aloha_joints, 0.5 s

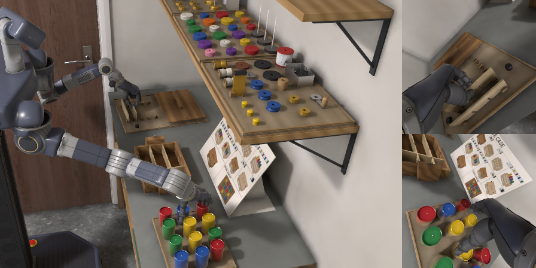R joints 18 73 51 52 -12 -110 -88, 568 -443 948, 0 0 -100, 73 68 0, 96, tips 15 -12 123, 21 106 124, 4 106 125, -13 107 122, -28 104 102. L joints 85 50 -70 101 54 -76 -4, 469 392 877, 0 0 -100, -100 9 0, 0, tips 16 -43 122, 21 -59 124, 4 -55 123, -10 -40 66, -21 -39 60. Torso joints 536. Base. Camera 269 -1533 2026, 23 80 -56, 97 -24 5
[1.475, 0.875, -1.216, 1.763, 0.937, -1.321, -0.067, 0.00, 0.016, -0.043, 0.122, 0.021, -0.059, 0.124, 0.004, -0.055, 0.123, -0.010, -0.040, 0.066, -0.021, -0.039, 0.060, 0.318, 1.273, 0.886, 0.904, -0.204, -1.914, -1.531, 1.00, 0.015, -0.012, 0.123, 0.021, 0.106, 0.124, 0.004, 0.106, 0.125, -0.013, 0.107, 0.122, -0.028, 0.104, 0.102, 0.536, 0.000, 0.000, 0.000]

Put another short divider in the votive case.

[1.402, 1.026, -1.107, 1.809, 1.041, -1.442, 0.048, 0.00, 0.018, -0.060, 0.115, 0.021, -0.051, 0.121, 0.004, -0.048, 0.119, -0.010, -0.040, 0.066, -0.021, -0.039, 0.060, 0.318, 1.274, 0.886, 0.903, -0.204, -1.914, -1.531, 1.00, 0.015, -0.012, 0.123, 0.021, 0.106, 0.124, 0.004, 0.106, 0.125, -0.013, 0.107, 0.122, -0.028, 0.104, 0.102, 0.535, 0.000, 0.000, 0.000]
